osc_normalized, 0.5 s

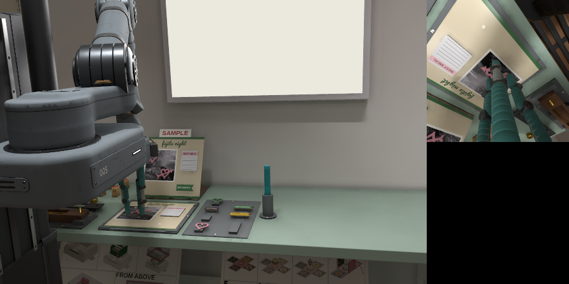R -16 459 29, 0 1 -100, -2 -100 -1, 34. Base. Camera 497 -640 463, -24 95 -21, 97 24 -5

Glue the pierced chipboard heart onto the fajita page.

[0.005, -0.003, -0.028, 0.001, 0.000, -0.013, 0.52, 0.000, 0.000, 0.000]
